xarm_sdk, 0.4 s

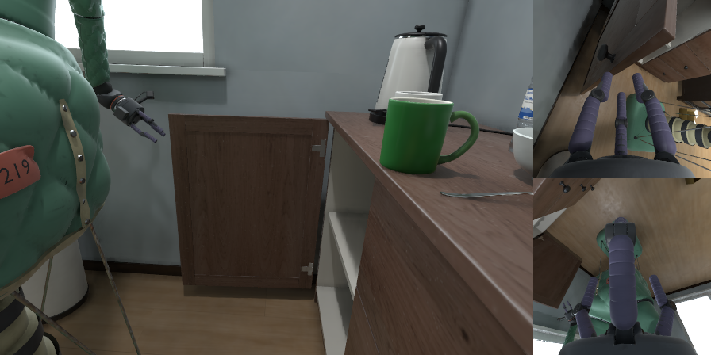R 394 -251 1046, 0 0 -100, 0 -100 0, 102. L 28 660 706, 82 -11 -57, 46 -47 75, 35. Camera 444 -308 931, -4 94 -35, 100 5 3
right.set_servo_cartesian([393.5, -251.1, 1045.8, 179.9, 0.1, 0.0])
right.set_gripper_position(849)
left.set_servo_cartesian([27.6, 660.4, 705.5, 127.0, -19.5, 68.0])
left.set_gripper_position(295)

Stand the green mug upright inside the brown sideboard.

right.set_servo_cartesian([394.0, -251.1, 1045.6, 180.0, 0.1, 0.0])
left.set_servo_cartesian([68.7, 557.7, 750.8, 128.2, -18.9, 66.5])
